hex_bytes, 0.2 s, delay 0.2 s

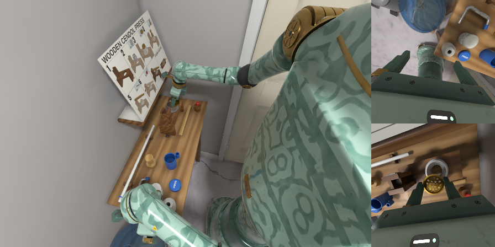R -91 651 682, -26 96 6, 27 1 96, 50. L -127 642 105, 0 100 0, 7 0 100, 110. Base. Camera 1620, -4 78 62, 100 5 0

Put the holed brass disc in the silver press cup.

81F81385E7F38107EBA1C800800800800800800000800800800
